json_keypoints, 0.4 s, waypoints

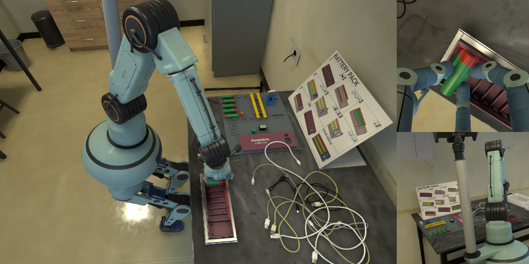R 279 -206 86, 9 24 -97, 3 -97 -24, 21, tips 0 -21 146, 14 9 145, -15 9 145. Base. Camera 213 -659 880, 1 64 -77, 100 -6 -5
{"arm": {"points": [267.5, -235.3, 201.5, 278.1, -186.5, 90.4, 279.2, -226.5, 80.6], "thumb": [0.0, -21.1, 146.1], "index": [14.3, 9.5, 145.2], "middle": [-15.0, 9.1, 145.2]}, "base": [0.0, 0.0, 0.000]}

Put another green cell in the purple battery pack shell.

{"arm": {"points": [254.6, -271.8, 176.1, 266.3, -228.1, 64.2, 267.1, -253.8, 57.4], "thumb": [0.0, -15.5, 143.9], "index": [13.8, 5.5, 144.2], "middle": [-14.5, 5.5, 144.2]}, "base": [0.0, 0.2, 0.000]}
